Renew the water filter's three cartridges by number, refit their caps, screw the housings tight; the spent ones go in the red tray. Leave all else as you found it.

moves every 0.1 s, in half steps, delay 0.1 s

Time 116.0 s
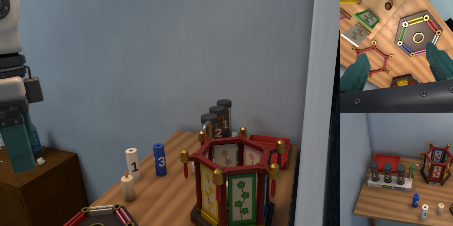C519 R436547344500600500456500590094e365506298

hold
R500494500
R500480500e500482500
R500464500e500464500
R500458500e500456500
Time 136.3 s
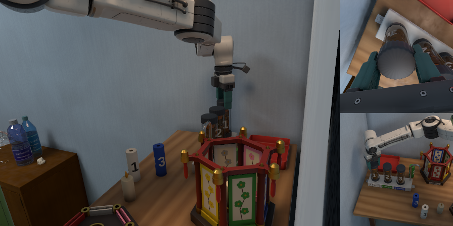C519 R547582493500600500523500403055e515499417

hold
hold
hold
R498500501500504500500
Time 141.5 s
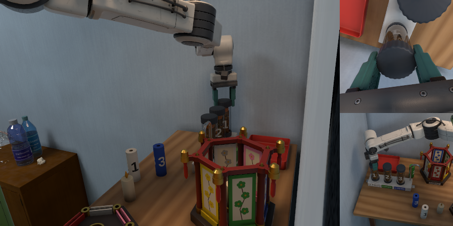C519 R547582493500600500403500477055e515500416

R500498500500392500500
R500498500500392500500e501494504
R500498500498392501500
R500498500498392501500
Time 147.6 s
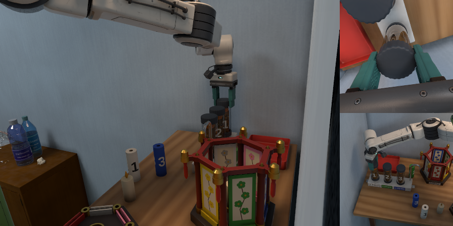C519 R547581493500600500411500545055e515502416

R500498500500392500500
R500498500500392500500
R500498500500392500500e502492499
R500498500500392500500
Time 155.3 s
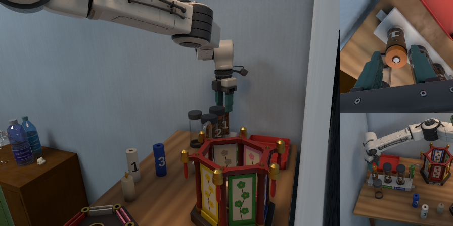C519 R547585493500600500546500411047e513502418

hold
R500500500500500500460
R498498501500500500465
hold
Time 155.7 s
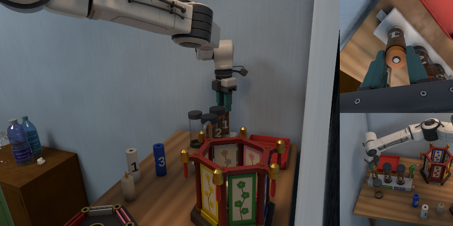C519 R547586493500600500546500411032e513502418

hold
R500492500
R500480500
R500460500
R498444501
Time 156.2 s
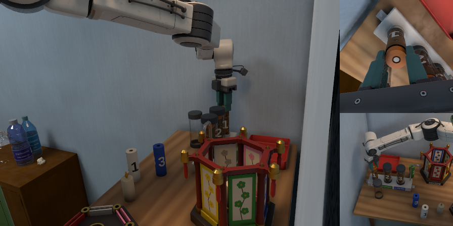C519 R547584493500600500546500411032e515501417

R489438499
R473446501
R450464502e517478480
R426488505e510490486
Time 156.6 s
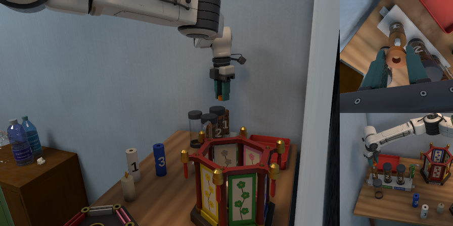C519 R543572493500600500546500411032e519495412

R411506506e505502490
R405514506e501510496
R416524507
R439540505
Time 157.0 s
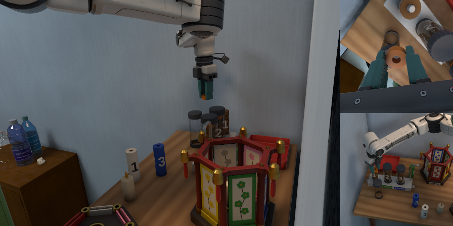C519 R525573495500600500546500411032e519497411

R463548502
R484546501
R496536499
R500528500
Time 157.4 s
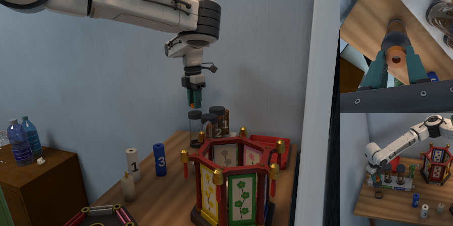C519 R518583495500600500546500411032e516503412

R500518500
hold
hold
hold
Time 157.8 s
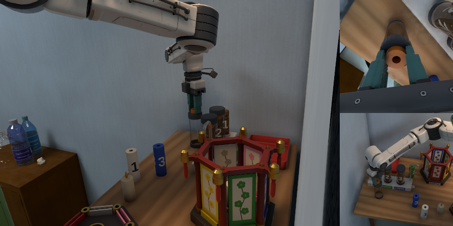C519 R518586495500600500546500411032e516504412

R500500500500500500520
hold
hold
hold
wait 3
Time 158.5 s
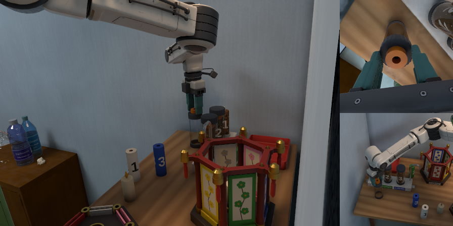C519 R518586495500600500546500411052e516504413

hold
R500490500
R500476500
R506456500e512470492
R518440498e516460491
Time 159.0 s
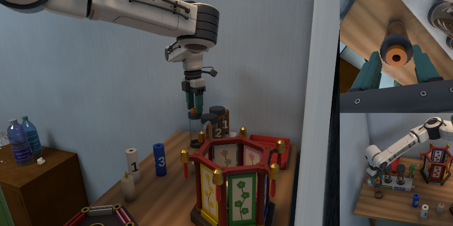C519 R518582495500600500546500411052e517501412

R543442496e514464491
R573464493e509476495
R596482492e503486501
R603494493e495494510
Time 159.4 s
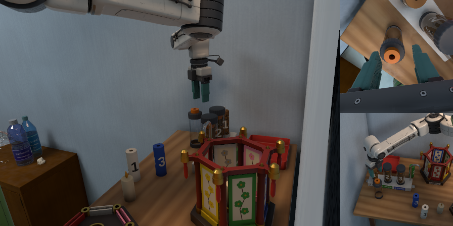C519 R530573494500600500546500411052e519495411

R589514494e487506519
R561540495e482520523
R535562497e475532527
R513572500e471538522
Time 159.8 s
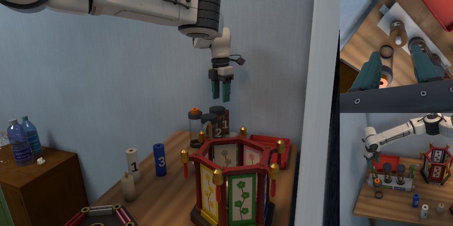C519 R546578493499600500546500411052e515499416

R503566501e473536519
R499552498e480528515
R498532501
R500514500
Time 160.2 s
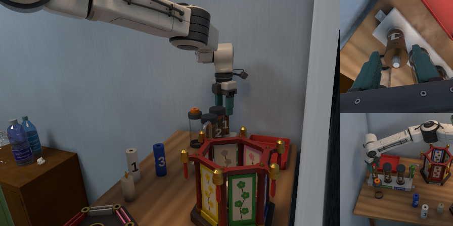C519 R547591493499600500546500411052e511505420

hold
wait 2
R500500500500500500460
R500500500500500500460
R498498501500500500460
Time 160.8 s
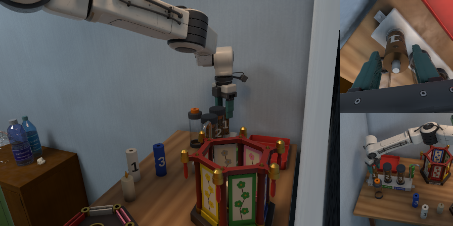C519 R547592493500600500546500411052e510505420

hold
R500498500500500500460
R500500500500500500463
R500498500
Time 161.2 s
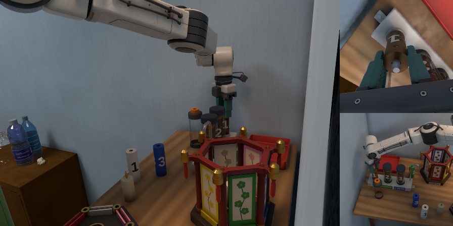C519 R547592493500600500546500411036e510505420

R500488500
R500472500
R500448500
R501424502
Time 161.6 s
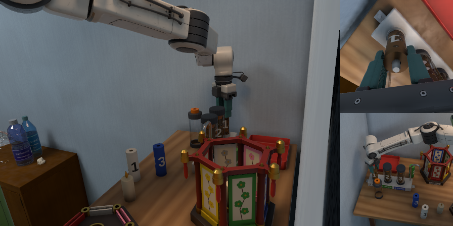C519 R547590493500600500546500411036e513504418

R500394500e534446476
R500380500e534438474
R500380500e528438482
R500388500e520442485
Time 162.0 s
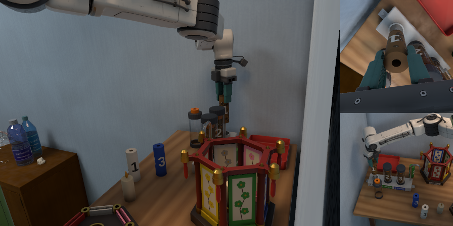C519 R547571493500600500546500411036e519493413

R502392499e516444491
R505404496e513450487
R510444486500500500500e513470487
R521502474e511496482
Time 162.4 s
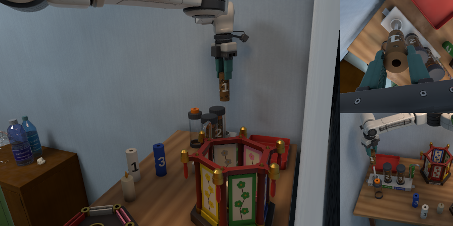C519 R548550492500600500546500411036e522483410

R534538463e510512473
R544560456
R551570450
R550574448
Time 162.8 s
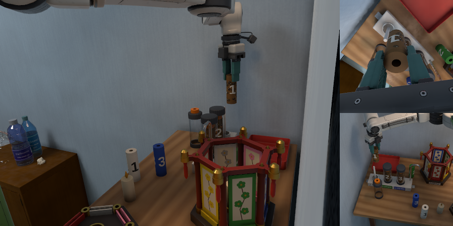C519 R556558484500600500546500411036e523489405

R551574445
R552574447
R549578450e494536494
R541584457e487538506
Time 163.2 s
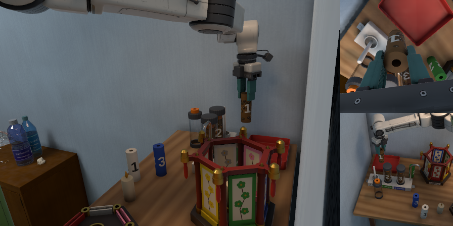C519 R567575473500600500546500411036e523497401

R527590472e476546523
R514590485e466550538
R505574496e464540543
R502552499e468530542
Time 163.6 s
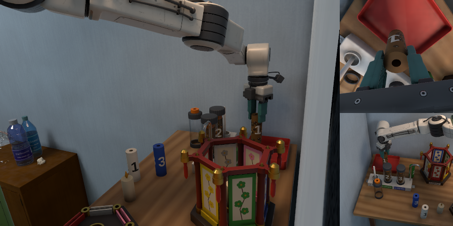C519 R572594468500600500546500411036e517507409

R501534502e470520537
R498522501
R499512503
R500502500
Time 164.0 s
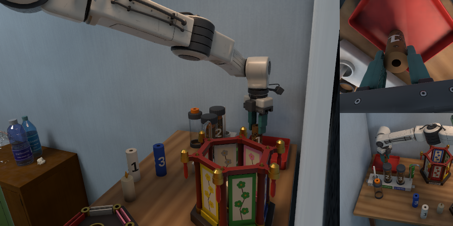C519 R572601468500600500546500411036e512510415

hold
hold
R500502500500500500513
hold
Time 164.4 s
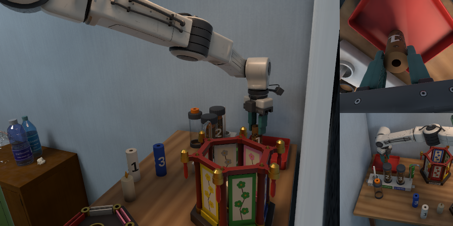C519 R572601468500600500546500411036e511510416

hold
hold
hold
hold
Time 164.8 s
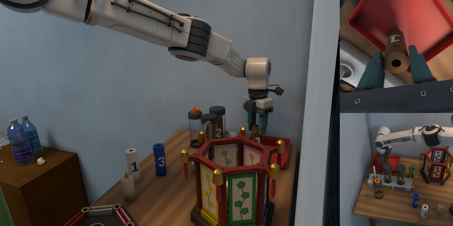C519 R572601468500600500546500411049e511510416

R500496500
R500484500
R500468500
R499440498
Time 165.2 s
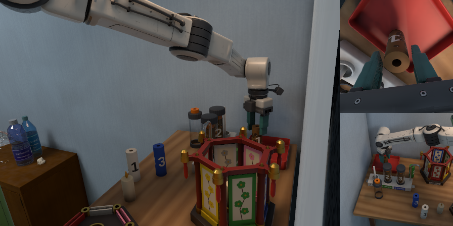C519 R572599468500600500546500411049e515509411

R496416499
R484404495e548444429
R468404494500500500505e542444429
R447414486e536452423
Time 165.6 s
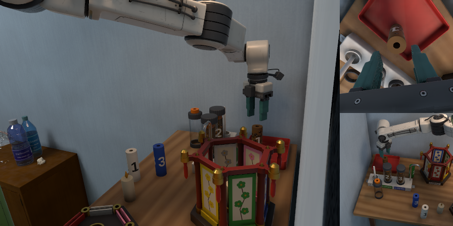C519 R570581467501600500546500411049e524498396

R427432482501500502500e528466425
R410454477e521476428
R400474476
R395488476
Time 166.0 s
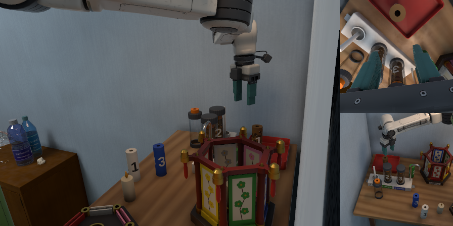C519 R554569463501600500546500411054e529493381

R395496476
R395500476e501504466
R395500476
R395498476
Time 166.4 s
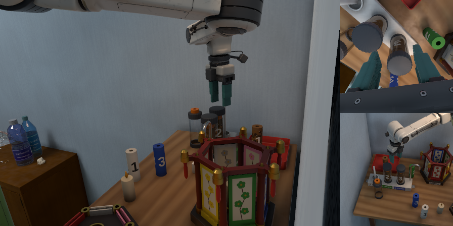C519 R532567458501600500546500411054e529494372

R394500474
R397500475
R397500475e497512497
R395498476e497510505
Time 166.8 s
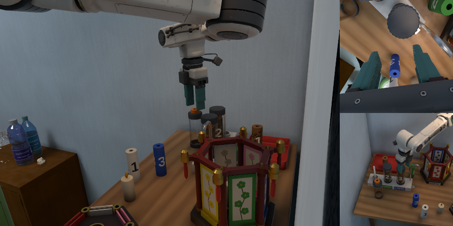C519 R510567453500600500546500411054e529497369

R397498475e497512509
R397498475
R397498475
R397500475
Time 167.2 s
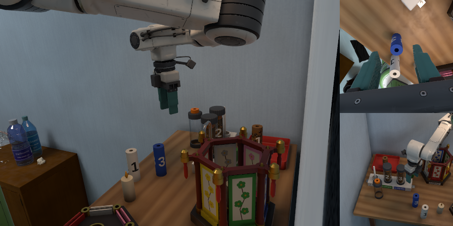C519 R488567447500600500546500411054e528501372

R397506475
R401522476
R413542478
R436564483
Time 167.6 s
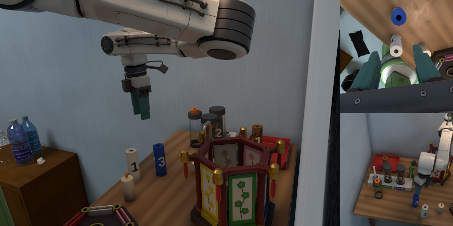C519 R466570442500600500546500411054e524510380

R459576490
R479564494
R493542498
R500520500
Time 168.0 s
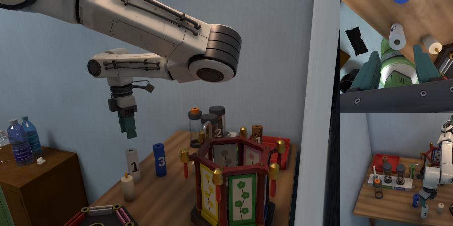C519 R459584440500600500546500411054e520518381

hold
hold
hold
R499508498
R499520498
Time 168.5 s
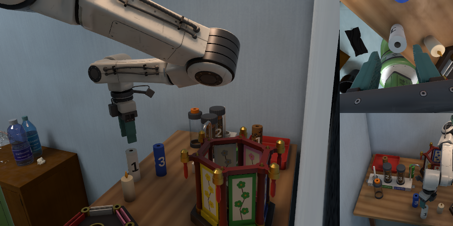C519 R459586440500600500546500411054e520519381

R501536497
R501548497
R499552498
R500548500
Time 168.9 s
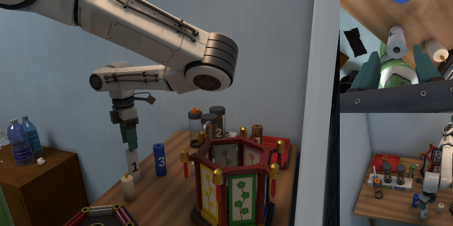C519 R459594440500600500546500411054e518522380

R500538500
R499526498
R500512500
hold
